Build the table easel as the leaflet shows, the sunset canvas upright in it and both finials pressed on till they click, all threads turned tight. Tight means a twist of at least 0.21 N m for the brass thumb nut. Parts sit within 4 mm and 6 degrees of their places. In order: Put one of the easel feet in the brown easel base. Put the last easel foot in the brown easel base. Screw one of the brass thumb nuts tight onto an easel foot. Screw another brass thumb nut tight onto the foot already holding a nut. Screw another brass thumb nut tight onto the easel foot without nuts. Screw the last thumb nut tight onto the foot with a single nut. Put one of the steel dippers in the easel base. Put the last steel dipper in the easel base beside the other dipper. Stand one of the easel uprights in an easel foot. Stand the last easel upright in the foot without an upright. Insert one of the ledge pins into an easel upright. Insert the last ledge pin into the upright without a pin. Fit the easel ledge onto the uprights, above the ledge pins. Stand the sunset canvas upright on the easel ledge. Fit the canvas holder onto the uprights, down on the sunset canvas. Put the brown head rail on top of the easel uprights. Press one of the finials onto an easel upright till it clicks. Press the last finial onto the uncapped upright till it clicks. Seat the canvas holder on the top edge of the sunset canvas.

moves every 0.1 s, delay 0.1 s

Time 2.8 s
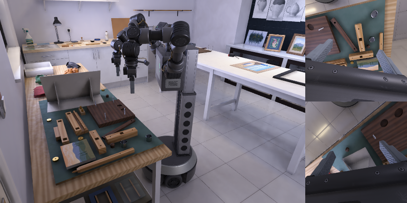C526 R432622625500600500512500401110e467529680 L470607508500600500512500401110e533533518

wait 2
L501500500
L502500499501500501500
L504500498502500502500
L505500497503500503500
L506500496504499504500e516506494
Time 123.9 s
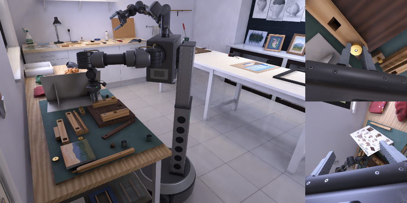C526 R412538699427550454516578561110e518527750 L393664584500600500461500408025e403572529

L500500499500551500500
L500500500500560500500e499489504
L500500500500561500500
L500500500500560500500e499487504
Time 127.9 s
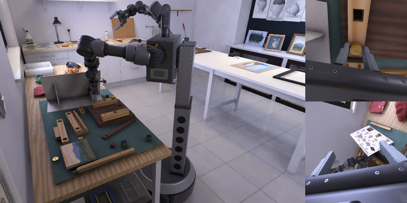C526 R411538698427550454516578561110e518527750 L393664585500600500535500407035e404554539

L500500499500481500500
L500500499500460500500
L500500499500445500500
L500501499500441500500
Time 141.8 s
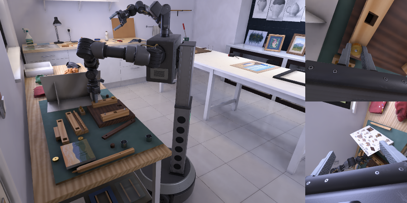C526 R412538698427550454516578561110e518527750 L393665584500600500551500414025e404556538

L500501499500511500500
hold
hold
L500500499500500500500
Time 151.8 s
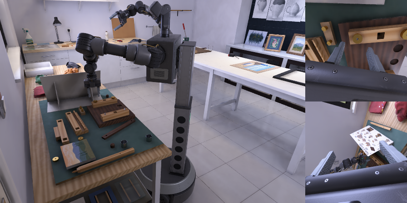C526 R412538699427550454516578561110e518527750 L392653580500600500595500531054e405551528

L501505467500459500500
L501504466500458500500
L501505466500458500500
L500505466500458500500
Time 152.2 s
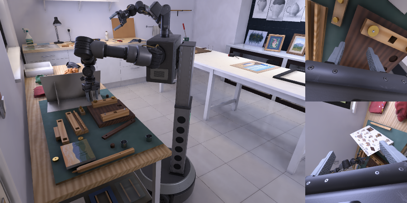C526 R411538698427550454516578561110e518527750 L393655569500600500571500571054e407553519

L500505466500457500500
L500505466499458500500e509505470
L500505466499458500500e510504471
L500505466500458500500e511505472
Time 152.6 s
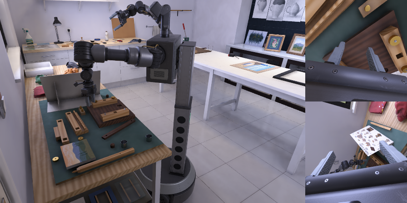C526 R411538698427550454516578561110e518527750 L393657555500600500516500599054e411556504

L500505467500457500500
L500505466500457500500
L500505466500458500500
L500505466500457500500
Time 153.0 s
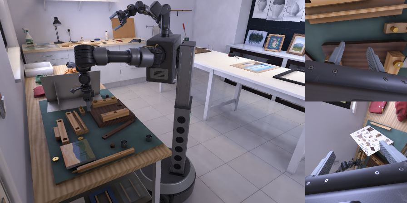C526 R412538698427550454516578561110e518527750 L393658544500600500468500595054e414559495

L501505467500458499500
L501504466500458499500
L500504466500458500500e516505478
L500505466499457500500e516504478
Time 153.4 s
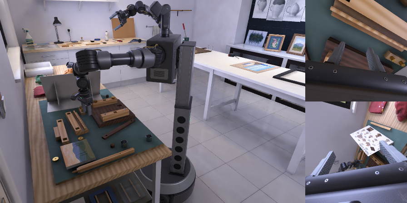C526 R411538698427550454516578561110e518527750 L393660529501600500418500558054e422563482

L500505467500458500500e516504480
L500505466500458500500
L500505466500458500500
L500505466499457500500
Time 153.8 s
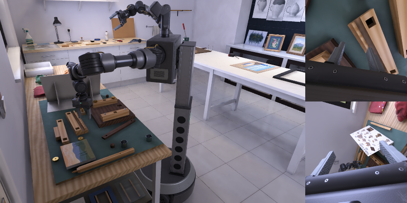C526 R411538698427550454516578561110e518527750 L393662518500600500401500513054e427564476

L500504467500458500500
L500505466500458500500
L500505466500458500500
L500506467500459500500e515503487
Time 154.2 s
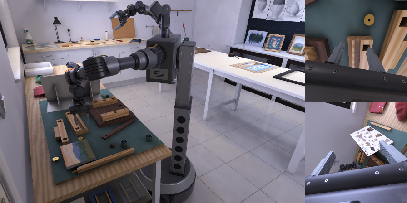C526 R411538698427550454516578561110e518527750 L393664504500600500412500452054e435568468

L501508468500460500500
L500512474500467500500
L500518482500476500500
L500519490500487500500
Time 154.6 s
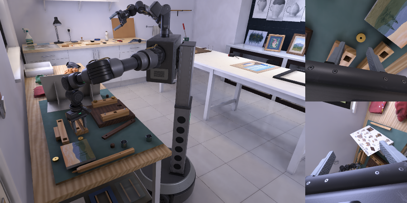C526 R412538698427550454516578561110e518527750 L393668493500600501445501417054e439570465

L500517495
L500510499499499500500
hold
hold
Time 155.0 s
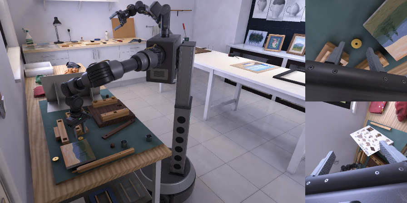C526 R411538698427550454516578561110e518527750 L393673491500600500451500413054e438572465

hold
hold
L500502500
L500504499501500500500
L500508499
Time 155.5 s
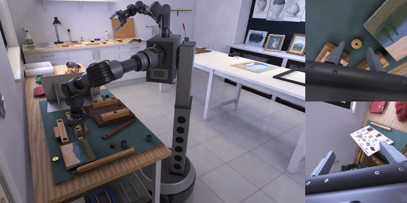C526 R411538698427550454516578561110e518527750 L393674491500600500451500413054e438572465

L500511499
L500514500500499501500
L500514500
L500511500
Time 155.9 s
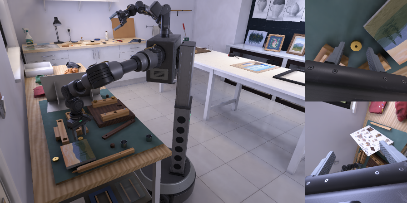C526 R411538698427550454516578561110e518527750 L393678490500600500452500412054e438574466

L500507500
hold
L500501500
hold
